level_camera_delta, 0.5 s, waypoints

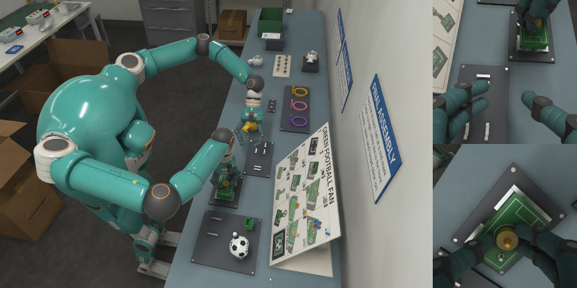R -16 880 651, 0 100 0, 86 0 51, 24, tips 0 -21 146, 12 20 146, -12 21 147. L 84 829 804, -13 82 -56, -98 0 22, 37, tips 0 28 145, 12 -26 147, -12 -27 147. Base. Camera 936, -4 72 70, 100 6 0

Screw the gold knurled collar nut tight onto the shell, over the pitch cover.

R500500500500500500476t500518494i500486496m500485496 Lt500500500i500500500m500500500 B500500500
